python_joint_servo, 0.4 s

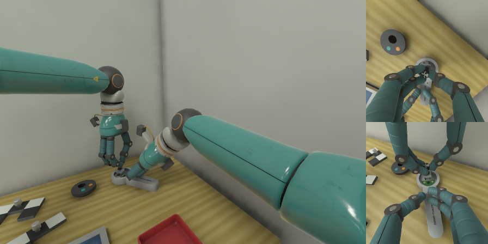R joints 60 -4 -26 48 48 -55 52, 573 176 824, 27 66 -70, 93 -37 1, 4, tips 0 -11 145, 12 9 146, -12 10 147. L joints 75 35 -61 47 -105 84 7, 602 234 841, 0 0 -100, 95 -30 0, 4, tips 0 10 144, 12 -12 146, -12 -8 145. Torso joints 487. Base. Camera 200 8 1090, 95 8 -29, 8 -100 0
right.servo_j([1.045, -0.072, -0.453, 0.838, 0.841, -0.952, 0.913])
right.gripper.move(0.004)
right.move_thumb(0.000, -0.011, 0.145)
right.move_index(0.012, 0.009, 0.146)
right.move_middle(-0.012, 0.010, 0.147)
left.servo_j([1.308, 0.616, -1.061, 0.820, -1.824, 1.466, 0.129])
left.gripper.move(0.004)
left.move_thumb(0.000, 0.010, 0.144)
left.move_index(0.012, -0.012, 0.146)
left.move_middle(-0.012, -0.008, 0.145)
torso.move(0.487)
base.move(0.000, 0.000, 0.000)

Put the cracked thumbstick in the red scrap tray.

right.servo_j([1.050, -0.078, -0.449, 0.799, 0.849, -0.940, 0.893])
right.gripper.move(0.012)
right.move_index(0.012, 0.009, 0.147)
right.move_middle(-0.012, 0.027, 0.152)
left.servo_j([1.330, 0.634, -1.056, 0.841, -1.813, 1.497, 0.137])
left.gripper.move(0.000)
left.move_thumb(0.000, 0.003, 0.141)
left.move_index(0.012, -0.004, 0.143)
left.move_middle(-0.012, -0.006, 0.144)
torso.move(0.486)
